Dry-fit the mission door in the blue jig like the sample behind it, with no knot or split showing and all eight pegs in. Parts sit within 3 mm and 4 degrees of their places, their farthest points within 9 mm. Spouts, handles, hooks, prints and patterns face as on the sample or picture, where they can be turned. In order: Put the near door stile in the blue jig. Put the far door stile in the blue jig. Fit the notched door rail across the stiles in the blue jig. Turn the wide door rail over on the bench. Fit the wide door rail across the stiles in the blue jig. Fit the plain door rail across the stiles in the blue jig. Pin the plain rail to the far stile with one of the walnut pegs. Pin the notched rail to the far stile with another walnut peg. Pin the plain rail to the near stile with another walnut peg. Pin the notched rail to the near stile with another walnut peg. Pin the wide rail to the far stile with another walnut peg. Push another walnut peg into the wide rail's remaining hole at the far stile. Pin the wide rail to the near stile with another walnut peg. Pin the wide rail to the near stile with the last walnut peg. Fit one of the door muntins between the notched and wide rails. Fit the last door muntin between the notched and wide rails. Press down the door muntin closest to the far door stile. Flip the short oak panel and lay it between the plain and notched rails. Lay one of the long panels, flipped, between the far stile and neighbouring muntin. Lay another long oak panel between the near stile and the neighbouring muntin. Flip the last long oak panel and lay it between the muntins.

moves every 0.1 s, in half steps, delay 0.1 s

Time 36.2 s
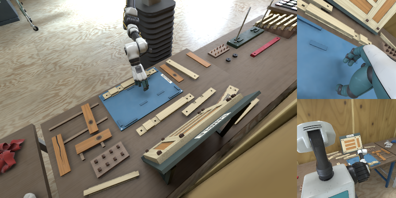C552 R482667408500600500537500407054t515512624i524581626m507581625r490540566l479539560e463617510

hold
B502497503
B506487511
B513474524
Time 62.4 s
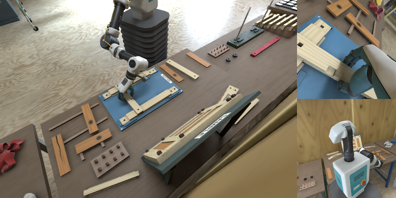C552 R457675390501600499419500441034t515521624i524570625m507570625r490543556l478542551e429630472

hold
hold
R499506504
R499502504
R502500502
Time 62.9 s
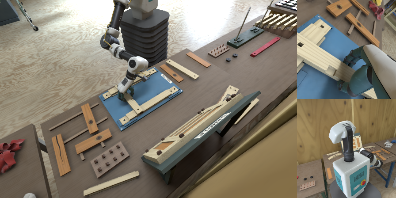C552 R457675390501600498419500441034t515521624i524570625m507570625r490543556l478542551e429630472

R502498502
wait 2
R501500504
R499502504500502500500
hold
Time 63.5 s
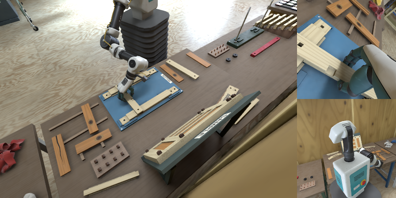C552 R457675390501600499419500441034t515521624i524570625m507570625r490543556l478542551e429629472

hold
R501502504
hold
R502500502
R502498502
hold
R499500504
R499504504
hold
